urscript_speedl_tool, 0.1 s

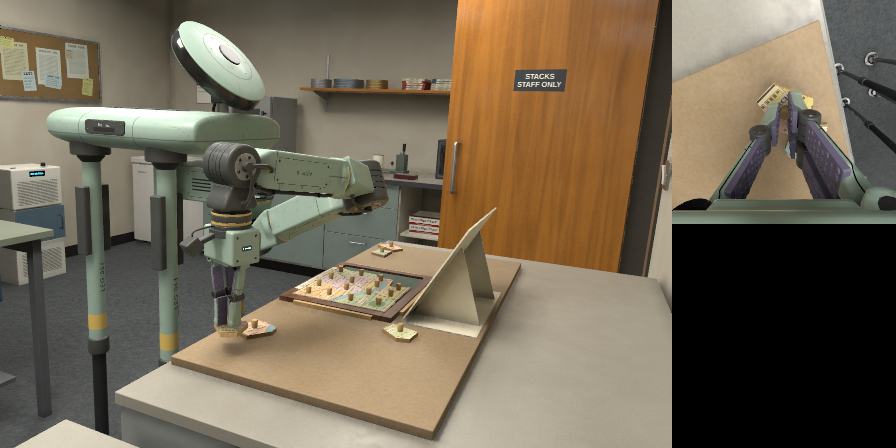R -158 327 838, 0 100 0, -70 0 72, 8. Base. Camera 403, 1 20 98, 100 -4 0

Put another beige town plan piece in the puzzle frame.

speedl(in_tool([-0.253, 0.003, -0.026, -0.02, 0.03, -0.52]), a=5)
rq_move(254)
set_base([0.000, 0.000, 0.00])
